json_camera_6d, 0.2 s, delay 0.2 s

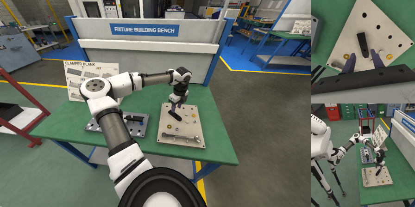R 128 30 643, 0 72 69, 76 -44 47, 45. Base. Head 8 44. Camera 550, 0 -72 -70
{"arm": {"position": [0.128, 0.030, 0.643], "rotation": [-0.645, -0.527, 0.554, 0.764, -0.445, 0.467], "gripper": 0.045}, "base": [0.000, 0.000, 0.000], "head": [0.139, 0.770]}

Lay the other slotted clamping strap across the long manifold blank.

{"arm": {"position": [0.131, 0.048, 0.662], "rotation": [-0.645, -0.531, 0.550, 0.764, -0.450, 0.462], "gripper": 0.045}, "base": [0.000, 0.000, 0.000], "head": [0.139, 0.770]}
